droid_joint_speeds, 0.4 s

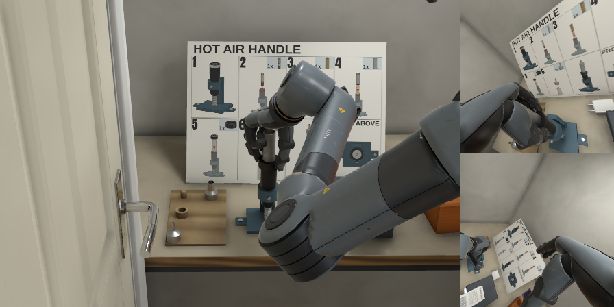R joints 91 59 -53 107 -105 95 -115, 504 -38 476, 0 0 -100, 100 0 0, 96, tips 17 -13 122, 29 106 123, 6 107 125, -18 107 121. L joints 28 41 -43 106 18 -74 57, 606 160 149, 0 0 -100, -100 -7 0, 32, tips 18 -21 123, 25 -68 124, 6 -70 125, -13 -41 58. Torso joints 764. Camera -389 890 909, 72 -46 -52, -54 -84 -1

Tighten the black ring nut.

[0.00, 0.00, 0.00, -0.01, 0.00, 0.00, 0.00, 0.00, 0.000, 0.000, 0.000, 0.000, 0.000, 0.000, 0.000, 0.000, 0.000, 0.000, 0.000, 0.000, 0.27, 0.49, -0.07, -0.14, 1.69, 0.82, -2.18, 0.82, 0.000, 0.000, 0.000, 0.000, 0.000, 0.000, 0.000, 0.000, 0.000, 0.000, 0.000, 0.000, -0.001]
